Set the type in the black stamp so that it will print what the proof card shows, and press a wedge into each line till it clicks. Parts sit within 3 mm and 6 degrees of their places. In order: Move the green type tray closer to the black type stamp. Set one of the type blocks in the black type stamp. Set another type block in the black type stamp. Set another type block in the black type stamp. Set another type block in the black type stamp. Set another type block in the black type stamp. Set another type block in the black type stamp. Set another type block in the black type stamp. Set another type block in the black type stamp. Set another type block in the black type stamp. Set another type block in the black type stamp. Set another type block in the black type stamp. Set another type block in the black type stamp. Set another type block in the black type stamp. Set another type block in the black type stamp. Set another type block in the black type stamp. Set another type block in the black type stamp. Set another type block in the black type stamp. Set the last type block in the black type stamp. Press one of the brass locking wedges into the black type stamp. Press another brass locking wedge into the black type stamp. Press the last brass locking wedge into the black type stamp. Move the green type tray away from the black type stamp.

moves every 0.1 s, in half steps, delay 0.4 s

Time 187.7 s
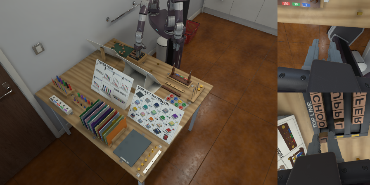C550 R487835647491599490561513578019e508730700 L576794619501600501431500572023e571683663

R504502506
R502502505503500497500
R501502503508500492500
R500506500512500488500
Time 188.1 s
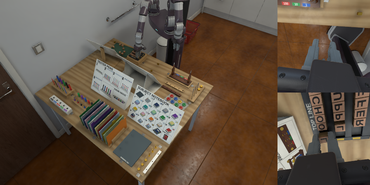C550 R487838647491599490561513578019e508731699 L576794619501600501431500572023e571683663

R500508500514500489500
R499506502510500491500
R496502505
hold
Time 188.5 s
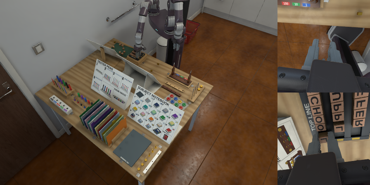C550 R487838647493599491561511578019e507733699 L576794619501600501431500572023e571683663

R497498503500500500500
hold
hold
R501498503
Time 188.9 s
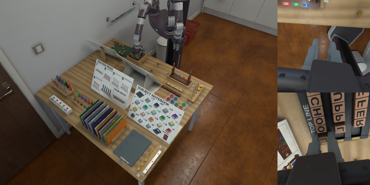C550 R487840647500600500562500578019e505738697 L576794618501600501431500572023e571683663

R501498503500500500510
R501498503500500500506
hold
hold
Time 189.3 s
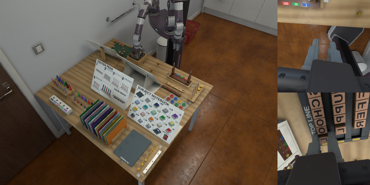C550 R486840647500600500562500578019e505738697 L576794619501600501431500572023e571683663

R501488503
R501466503
R492452514
R476458540
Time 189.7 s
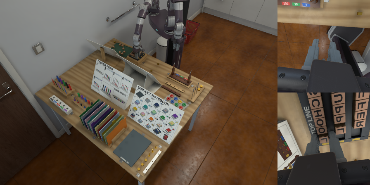C550 R486840647500600500562500578025e505738697 L576794619501600501431500572023e571683663

R457476568500502500500
R438492591
R427502606500502500500
R425506611502502501500
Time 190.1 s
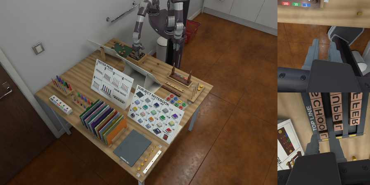C550 R485834648500600500562500578025e505733699 L576794618501600501431500572023e571683663

R426510612502502501500
R428514608502502501500
R425516609502504501500
R425520609
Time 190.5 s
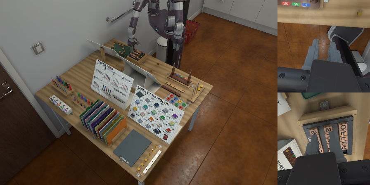C550 R472832668500600499563501578025e498724708 L576794619501600501431500572023e571683663

R426522612
R427522610501502503500
R428520608
R429520606502502501500
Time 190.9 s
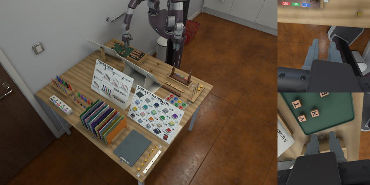C550 R457835690500600500565500576025e487721718 L576794618501600501431500572023e571683663

R440522591502502501500
R457524562
R478520536
hold
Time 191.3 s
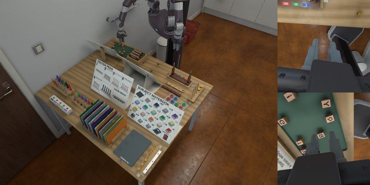C550 R442840712500600499565500576025e476723731 L576794619501600501431500572023e571683663

R500502504
hold
hold
hold
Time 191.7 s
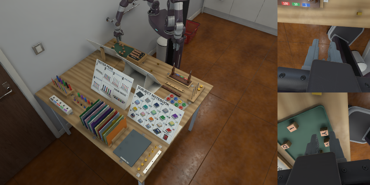C550 R434844723500600500566500575025e469728739 L576793619501600501431500572023e571683663

R499514502
R500528500
R502534501
R502532501
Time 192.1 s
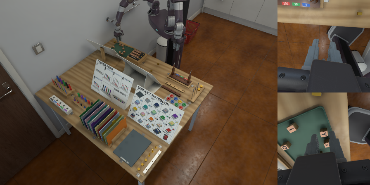C550 R434844723500600500566500575025e469728739 L576793619501600501431500572023e571683663

R502526501
R502520501
hold
R501502503500500500488
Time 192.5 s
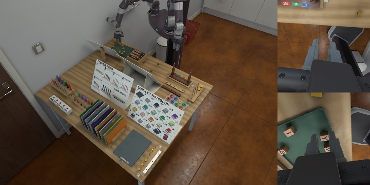C550 R434850723500600500566500575025e468732738 L576793619501600501431500572023e571683663

hold
hold
hold
R502496501499500502493
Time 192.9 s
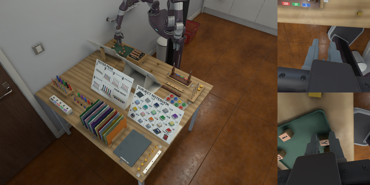C550 R434854723500600500566500575025e466736737 L576793619501600501431500572023e571683663

R502486501499500502504
R502470501500500500500
R501454503
R504446500500496500500
R518446484500476500500
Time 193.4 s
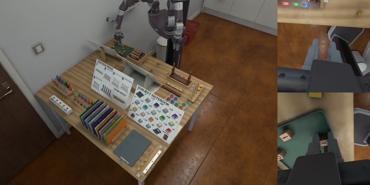C550 R434853723500600500566500575019e466736738 L576793619501600501431500572023e571683663

R533450464500452500500e526454481 Le500502500
R553460440499422502500e537458466
R568472421497398503500e545470457
R576476411498384505500e552476451
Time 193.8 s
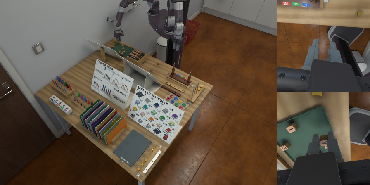C550 R434845723499600500565501576019e469729738 L576793619501600501431500572023e571683663

R578478412498382505500e554480452
R578476412498382505500e555482454
R577478414499384506500e554486456
R578480412501382507500e557490455
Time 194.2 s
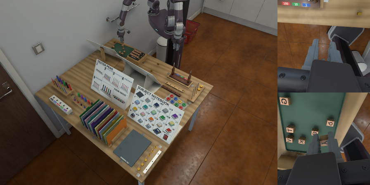C550 R446837709497600498509502600019e477720732 L576794619501600501431500572023e571683663

R579482410500382509500e556494457
R579486410500382509500e554500456
R578490412500384509500e554504458
R579494410501382512500e553512455
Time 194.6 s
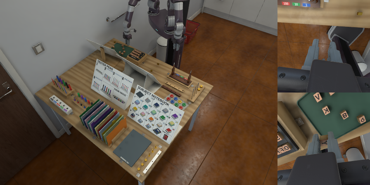C550 R462832691495600495432500573019e488716723 L576793619501600501431500572023e571683663

R578498412503384512500e553518455
R576500413503386512500e549522458
R571506420503396512500e544528460
R548518445500426509500e531528470
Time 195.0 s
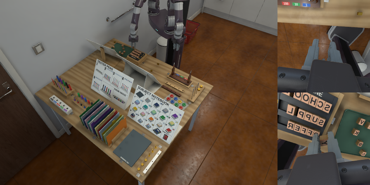C550 R477830672493600493400493498019e500716713 L576794618501600501431500572023e571683663

R527528473500462504500e512530477
R509522491499484502500e505518489
R501508498e500508496
Re498502499
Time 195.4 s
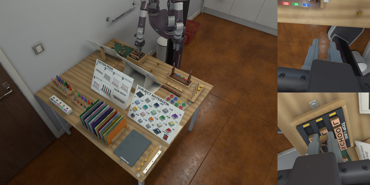C550 R491830656492599491425487435019e510720705 L576794619501600501431500572023e571683663

hold
hold
R501504503
R501508503
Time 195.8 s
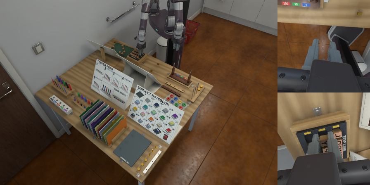C550 R494834652491599489439486422019e512724702 L576793619501600501431500572023e571683663

R500510500
R500510500498502499500
R501510503
R500508504
R502504505
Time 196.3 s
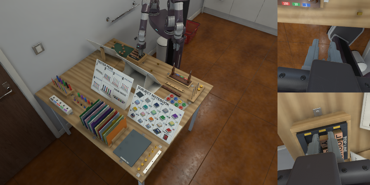C550 R494835652491599489439486422019e512725702 L576794619501600501431500572023e571683663

R504502506503500499500
R503502503507500494500
R499504502510500491500
R500506500512500488500
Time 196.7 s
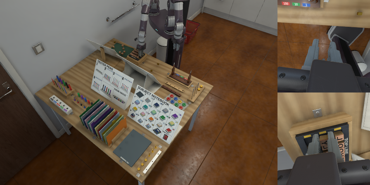C550 R494838652492599489438486423019e511726701 L576794619501600501431500572023e571683663

R500506500512500488500
R497504503510500493500
R493502506503500497500
R491500509
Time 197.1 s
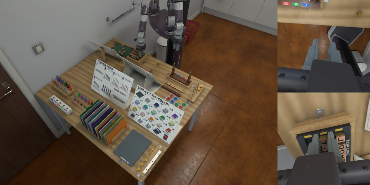C550 R494839653496600494438493422019e510728700 L576794618501600501431500572023e571683663

R491498509
R492498508
hold
hold
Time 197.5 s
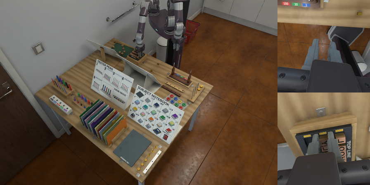C550 R493840653501600500437500422019e508732698 L576794618501600501431500572023e571683663

R501498503499500502510
R501498503500500500506
hold
hold
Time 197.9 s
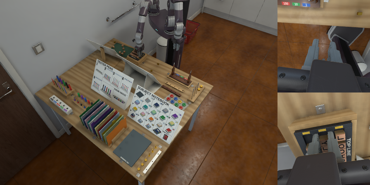C550 R492840654501600500437500422019e507731699 L576794619501600501431500572023e571683663

hold
R501484503
R501462503
R485454515499498502500
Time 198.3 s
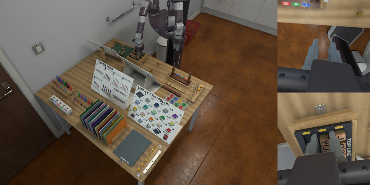C550 R492840654501600500437500422025e507731699 L576794619501600501431500572023e571683663

R460462535500496500500
R432480555500494500500
R409494571500492500500
R399504580500490500500
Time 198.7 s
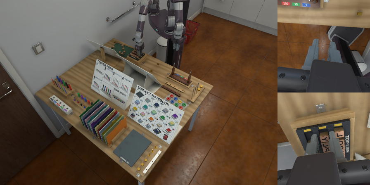C550 R492835654500600500437500422025e508729700 L576794618501600501431500572023e571683663

R397510584502490501500
R398512582501492503500
R397514584501492503500
R398518582501490503500
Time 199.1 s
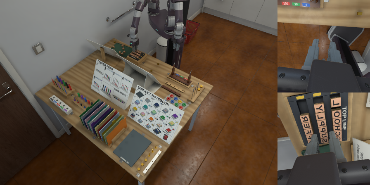C550 R477832666501600499441500419025e500723706 L576794619501600501431500572023e571683663

R397520584502490501500
R397520584500490500500
R396520583499492502500
R398520582501492503500
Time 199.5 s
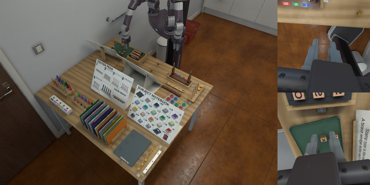C550 R456835683501600500447500415025e487723715 L576794618501600501431500572023e571683663

R403520582501492503500
R421520566501492503500
R447522545
R472516523
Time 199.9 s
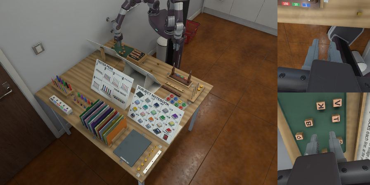C550 R435839699501600500453500412025e474729725 L576794618501600501431500572023e571683663

R490506509499498502500
hold
hold
R502502501
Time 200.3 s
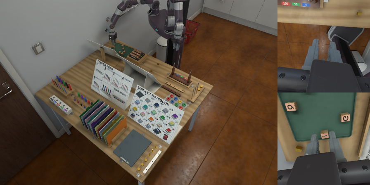C550 R420844711501600500456501410025e465737733 L576793619501600501431500572023e571683663

R499516502
R499530502499502502500
R499534502
R499530502
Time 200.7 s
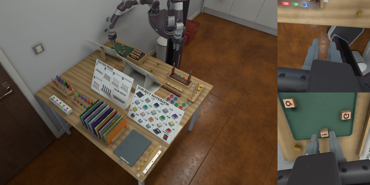C550 R420844711501600500457500410025e464738734 L576794619501600501431500572023e571683663

R499526502
R499520502
R501510503
R501504503500500500488
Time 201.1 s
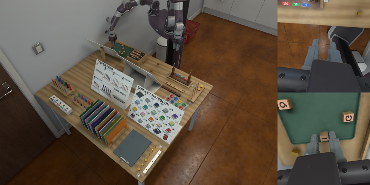C550 R419850711500600500456500410025e463742733 L576793619501600501431500572023e571683663

hold
R502498501
hold
R502496501500500500493
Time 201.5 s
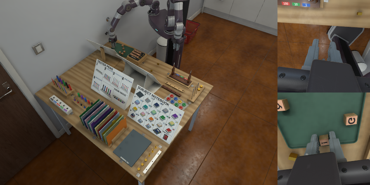C550 R419854711500600500456500410021e463746733 L576793619501600501431500572023e571683663

R501484503500500500504
R501470503
R501456503
R504446500
R522444490500502500500
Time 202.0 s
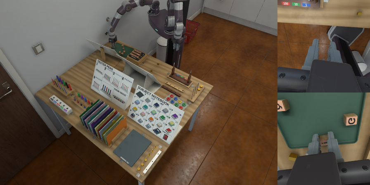C550 R419854711500600500456500410019e463746733 L576794619501600501431500572023e571683663

R542450475499502502500
R570460456497504501500
R590470444497508501500
R602476438497508501500
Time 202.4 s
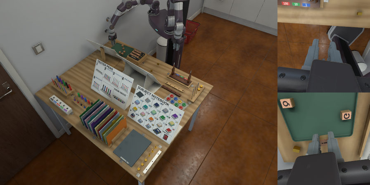C550 R419844711500600500456500410019e464739734 L576793619501600501431500572023e571683663

R603478436496508500500
R604478437495508502500
R604478437495508502500
R605478435496508500500
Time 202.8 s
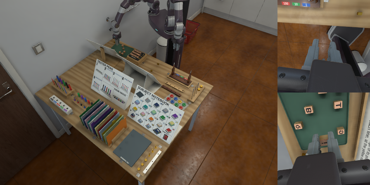C550 R434837701497600498452497412019e472728729 L576794619501600501431500572023e571683663

R605480435494508499500
R603484434494508499500
R604490437496508500500
R605496435496508500500
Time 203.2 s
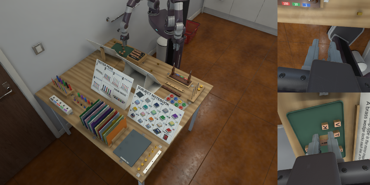C550 R455832688495600495448493415019e485719721 L576794619501600501431500572023e571683663

R604498437493508501500
R602502438493508501500
R592506445496508500500
R563518462
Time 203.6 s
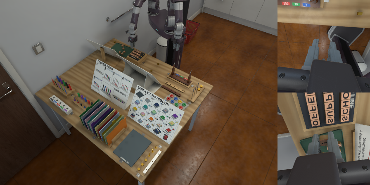C550 R474830676493600493443490418019e499716714 L576794618501600501431500572023e571683663

R532528481498502499500
R511522494
hold
hold
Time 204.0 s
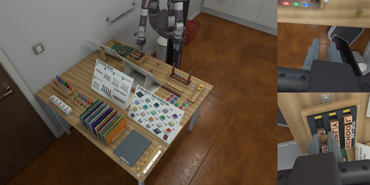C550 R496831662491599490438487422019e512717708 L576794619501600501431500572023e571683663

hold
hold
R499504502
R499508502
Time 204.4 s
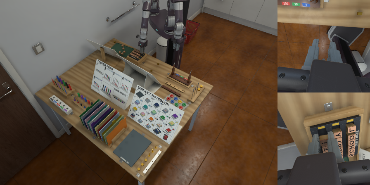C550 R498834660491599490438486423019e514720705 L576793619501600501431500572023e571683663

R499510502
R501510503
R501510503
R501508503
R502504505
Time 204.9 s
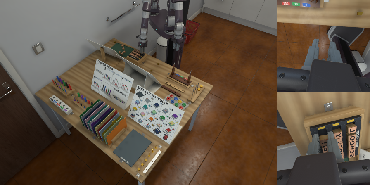C550 R498835660491599490438486423019e514721705 L576794619501600501431500572023e571683663

hold
R500502504504500495500
R501504503511500490500
R500508500514498489500
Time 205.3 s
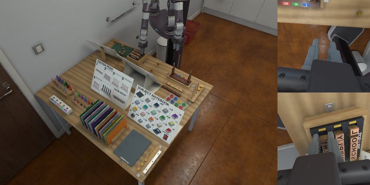C550 R498838660491599490438487422019e514722704 L576794619501600501431500572023e571683663

R500508500512498488500
R499506502508500492500
R495500507
R495500507
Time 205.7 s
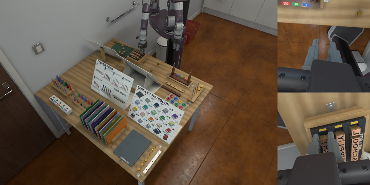C550 R498838661494600493438491422019e513724703 L576794619501600501431500572023e571683663

hold
R499498502
hold
R499498502500500500510
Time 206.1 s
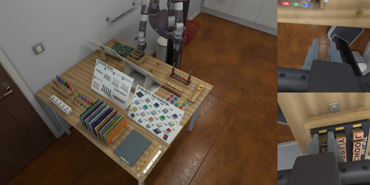C550 R498840661500600500438500422019e510727701 L576794618501600501431500572023e571683663

R501498503500500500506
hold
hold
hold
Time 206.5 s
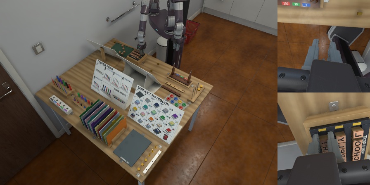C550 R497840661500600500438500422022e510727701 L576794619501600501431500572023e571683663

R499482502
R501460503
R521456492500478500503
R548468480500450500500
R579492465500418500496
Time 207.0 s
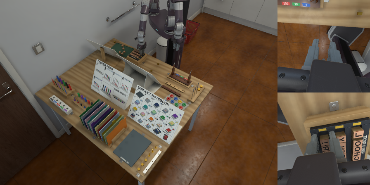C550 R497840661500600500438500422025e510727701 L576794619501600501431500572023e571683663

R599512454500396500500
R610526450500384500500
R611534451498380499500
R609536452498382499500
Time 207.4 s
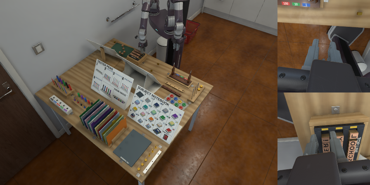C550 R502833659500600500452500412028e514722703 L576793619501600501431500572023e571683663

R603536454498386499500
R582536464499410497500
R552536477497444497500
R522524490496474498500
